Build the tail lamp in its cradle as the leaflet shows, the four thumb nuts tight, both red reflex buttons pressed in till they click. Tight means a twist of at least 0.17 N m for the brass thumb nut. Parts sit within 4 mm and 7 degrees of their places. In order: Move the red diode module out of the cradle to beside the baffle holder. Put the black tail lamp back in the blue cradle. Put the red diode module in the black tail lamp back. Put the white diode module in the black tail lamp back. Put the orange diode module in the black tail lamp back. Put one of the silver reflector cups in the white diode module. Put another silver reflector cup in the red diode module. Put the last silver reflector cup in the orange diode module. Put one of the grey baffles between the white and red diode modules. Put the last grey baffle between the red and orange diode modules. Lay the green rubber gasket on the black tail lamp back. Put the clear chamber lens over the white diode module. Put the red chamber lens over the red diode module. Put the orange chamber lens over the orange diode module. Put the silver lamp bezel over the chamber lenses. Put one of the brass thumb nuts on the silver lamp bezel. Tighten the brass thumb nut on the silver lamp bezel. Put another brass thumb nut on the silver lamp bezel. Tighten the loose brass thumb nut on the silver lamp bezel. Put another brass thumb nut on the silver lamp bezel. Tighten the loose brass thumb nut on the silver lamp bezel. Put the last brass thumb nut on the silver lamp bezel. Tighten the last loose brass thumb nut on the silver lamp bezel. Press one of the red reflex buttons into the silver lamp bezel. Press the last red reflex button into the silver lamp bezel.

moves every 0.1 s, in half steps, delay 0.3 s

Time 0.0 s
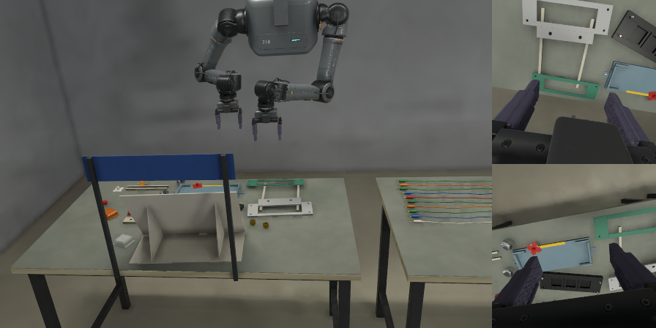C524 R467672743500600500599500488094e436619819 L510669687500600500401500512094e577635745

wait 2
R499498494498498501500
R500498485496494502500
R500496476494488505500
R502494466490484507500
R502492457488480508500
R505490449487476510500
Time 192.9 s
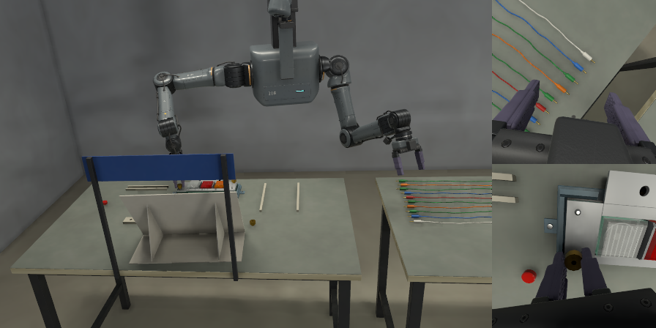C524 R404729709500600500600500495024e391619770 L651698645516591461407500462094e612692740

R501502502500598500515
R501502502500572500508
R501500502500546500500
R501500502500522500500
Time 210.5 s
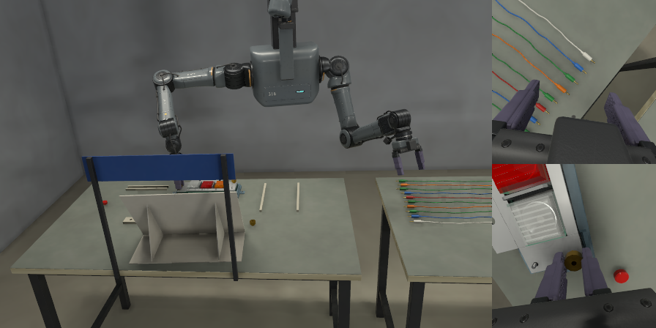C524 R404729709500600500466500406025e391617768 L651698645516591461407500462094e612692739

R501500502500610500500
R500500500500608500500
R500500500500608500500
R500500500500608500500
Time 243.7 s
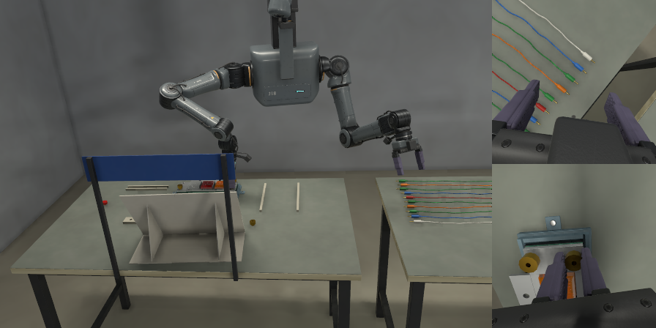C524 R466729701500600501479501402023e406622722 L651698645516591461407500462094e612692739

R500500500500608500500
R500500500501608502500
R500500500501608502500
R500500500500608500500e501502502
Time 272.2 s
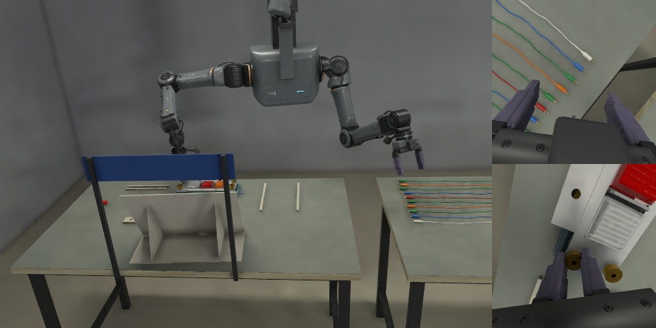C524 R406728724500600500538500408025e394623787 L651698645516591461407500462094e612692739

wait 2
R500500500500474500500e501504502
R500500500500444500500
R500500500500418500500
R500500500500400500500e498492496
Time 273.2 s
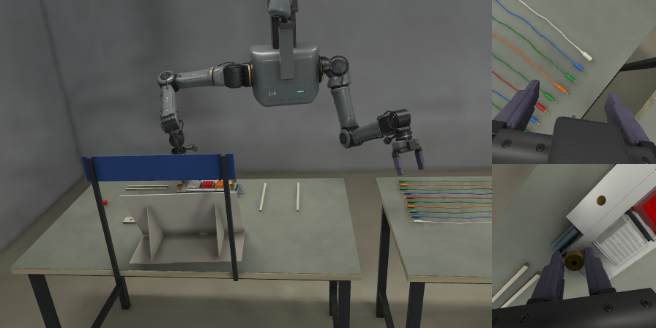C524 R406728724500600500587500451031e393621786 L651698645516591461407500462094e612692739

R500500500500392500500e499496498
R500500500500392500500
R500500500498392501500
R500500500500392500500e498492496
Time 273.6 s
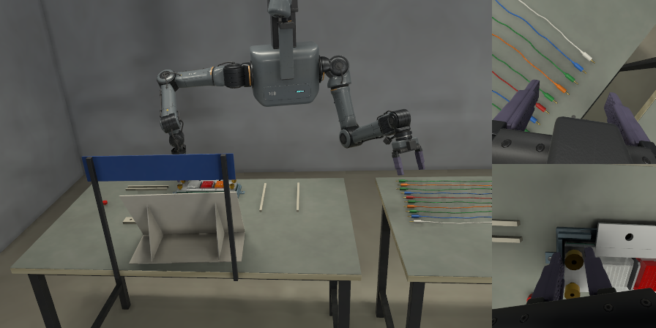C524 R406728724500600500595499531031e393619784 L651698645516591461407500462094e612692739

R500500500500392500500
R500500500500392500500e500498500
R500500500500392500500
R500500500500394500500
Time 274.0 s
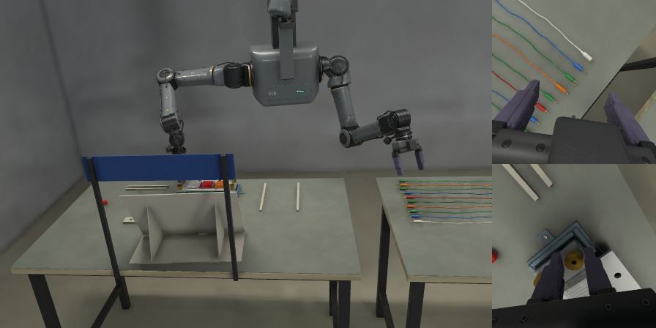C524 R406728724500600500541500591031e393618783 L651698645516591461407500462094e612692739

R500500500500392500500
R500500500499392498500e500494500
R500500500499392498500
R500500500498394501500e503498501
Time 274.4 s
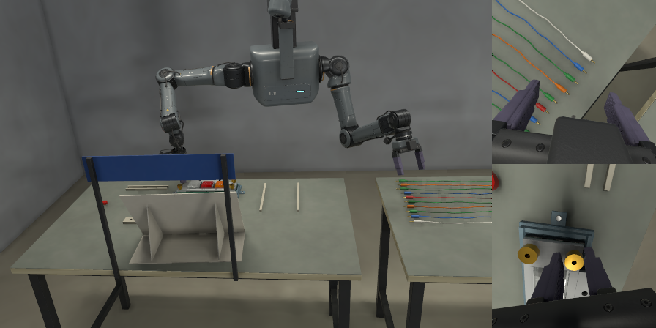C524 R406728724500600500460500592031e392616782 L651698645516591461407500462094e612692739

R500500500498394501500
R500500500500392500500
R500500500500392500500e498496501
R500500500500392500500
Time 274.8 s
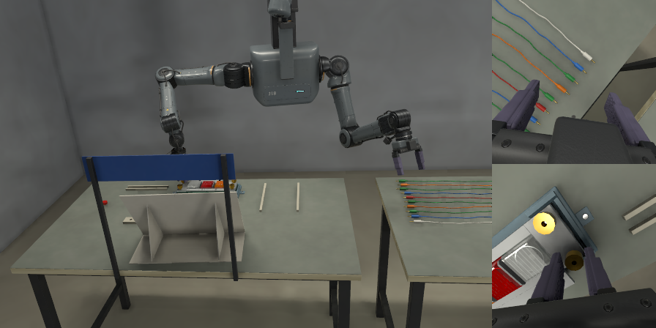C524 R406729724500600500406500533031e392615782 L651698645516591461407500462094e612692739

R500500500500392500500
R500500500500392500500
R500500500500392500500e499498503
R500500500499398498485
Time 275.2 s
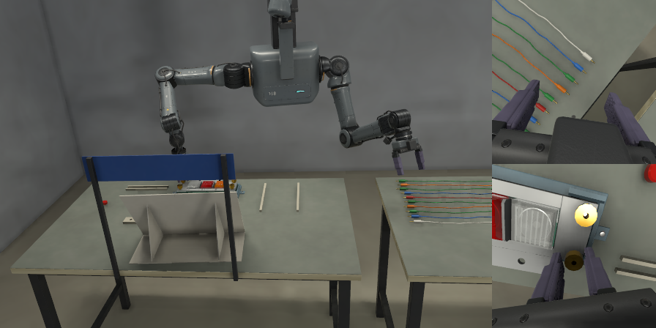C524 R406728724500600500412500452031e392614781 L651698645516591461407500462094e612692739

R500500500499424498500
R500500500500456500500
R500500500500504500500
R500500500500548500500
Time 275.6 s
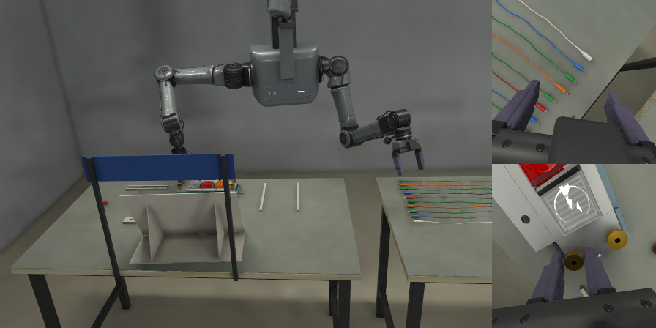C524 R406728724501600500471500404031e392613781 L651698645516591461407500462094e612692739

R500500500500580500500
R500500500500598500500e499508507
R500500500500606500500
R500500500500608500500
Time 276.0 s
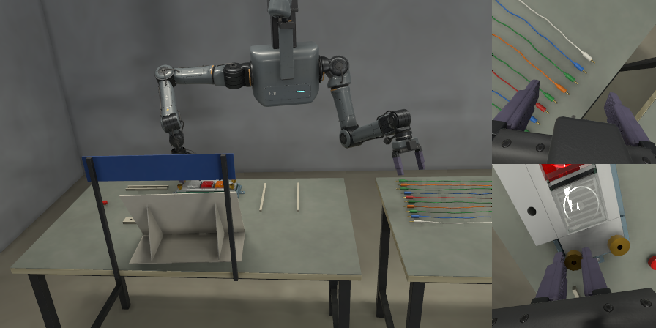C524 R406729724501600500458500409024e392613781 L651698645516591461407500462094e612692739

R500500500500608500500e500504504
R500500500502610499500
R500500500502608499500e501506502
R500500500500608500500
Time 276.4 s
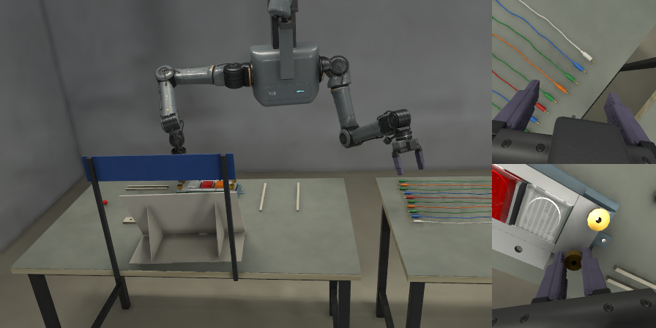C524 R406729724501600500405500468024e392614782 L651698645516591461407500462094e612692739

R500500500500608500500e503506505
R500500500502608499500
R500500500502608499500e500506504
R500500500500608500500
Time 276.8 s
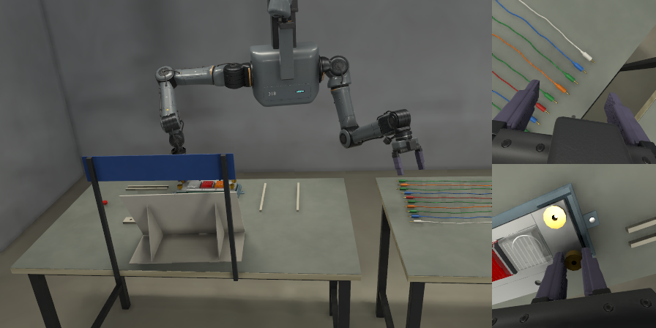C524 R406729724501600500413501549024e392616783 L651698645516591461407500462094e612692739

R500500500501608502500e500506504
R500500500500608500500
R500500500500608500500e502508504
R500500500502608499500
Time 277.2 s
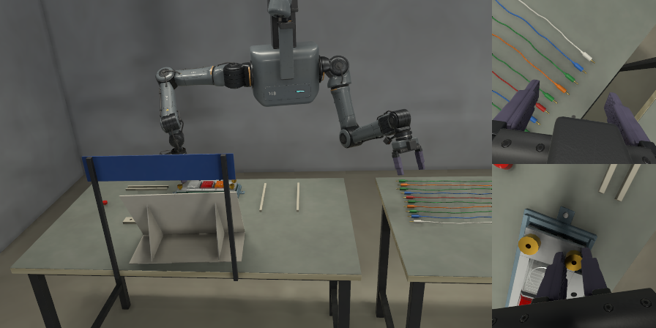C524 R406729724500600500477500597024e393617783 L651698645516591461407500462094e612692739

R500500500502608499500e501510506
R500500500500608500500
R500500500500608500500
R500500500500608500500e502508504
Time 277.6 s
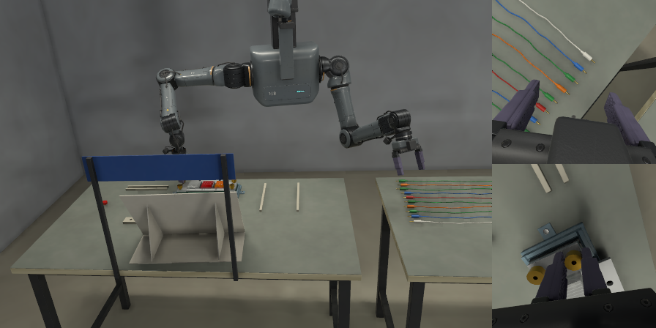C524 R406729724500600500557500582024e393619784 L651698645516591461407500462094e612692739

R500500500500608500500
R500500500500608500500
R500500500502608499504e501510506
R500500500502608499500
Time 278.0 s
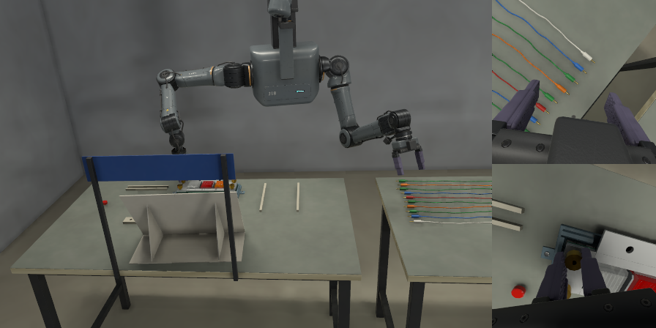C524 R406729724500600500599500513023e393620785 L651698645516591461407500462094e612692739

R499500498500608500500
R499500498500604500515e502510504
R500500500500578500508
R501500502500548500500
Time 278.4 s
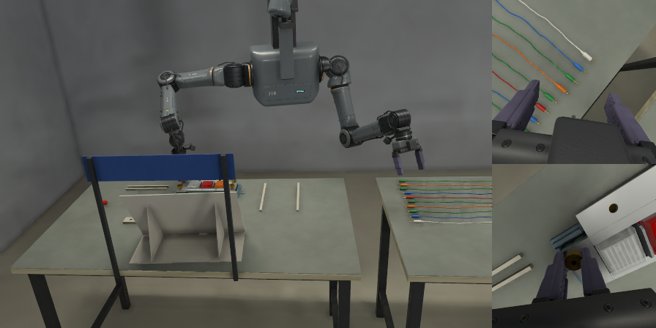C524 R406729724500600500577500436023e393622786 L651698645516591461407500462094e612692739

R500500500500524500500
hold
hold
hold
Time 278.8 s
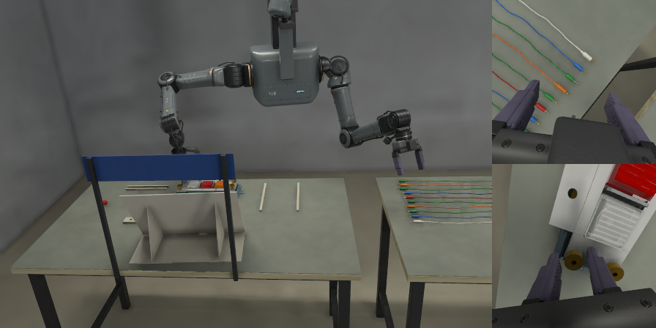C524 R406729724500600500535500406037e394623786 L651698645516591461407500462094e612692739

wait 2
R500500500500472500500
R500500500500442500500
R500498500500418500500e499496503
R500500500500402500500
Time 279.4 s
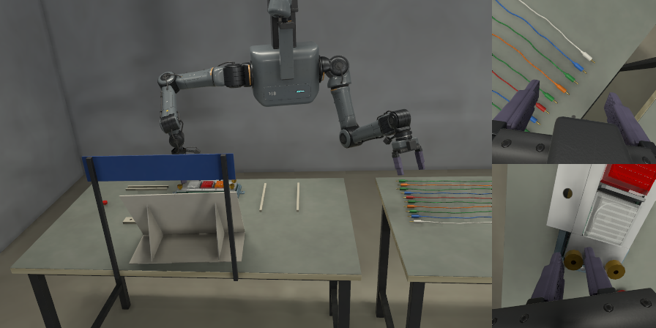C524 R406729724500600500537500407031e393623786 L651698645516591461407500462094e612692739

R500500500500394500500
R500500500500392500500e499496498
R500500500500392500500
R500500500500392500500
